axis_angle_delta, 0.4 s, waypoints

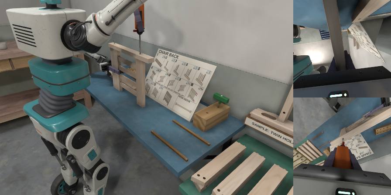R 342 -258 426, 14 -20 -97, 82 58 0, 42. L 395 -45 140, -26 -97 0, 97 -26 0, 20. Base. Camera -370 -837 563, 69 53 -49, 61 -79 1

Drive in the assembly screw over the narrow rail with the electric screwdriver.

right position: 0.1 0.0 -0.7; rotation: 0.54 0.13 -0.83 1.5; gripper: 3.2
left position: 0.1 0.0 0.0; rotation: 0.08 0.13 0.99 0.3; gripper: 0.0
